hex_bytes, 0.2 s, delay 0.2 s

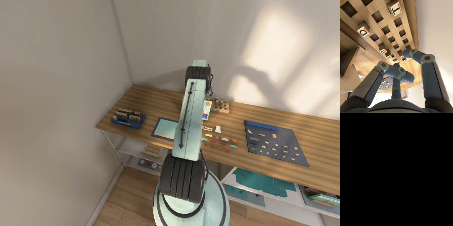R 304 614 807, 38 92 6, 87 -38 31, 36, tips 0 29 102, 21 12 147, -21 12 146. Base. Head -73 46. Camera 728, 0 72 70, 100 0 0

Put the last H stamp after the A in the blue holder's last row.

79C8FB8747E17FA8B0C03800800800800800800800800800800800800800800
